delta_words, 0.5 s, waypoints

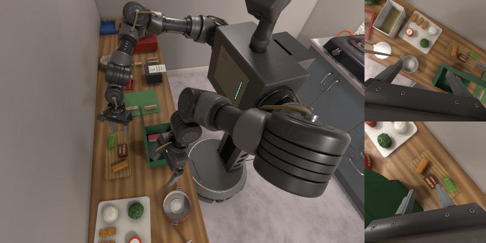R -259 750 461, -7 95 -31, -96 2 27, 53. L -43 612 245, -33 93 -18, -48 0 88, 110. Base. Camera 931, 3 82 58, 100 -4 0

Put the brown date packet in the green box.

R left 21 down 122 away 1 tipnear 4 ccw 27 tipleft 2 L right 0 B500500500
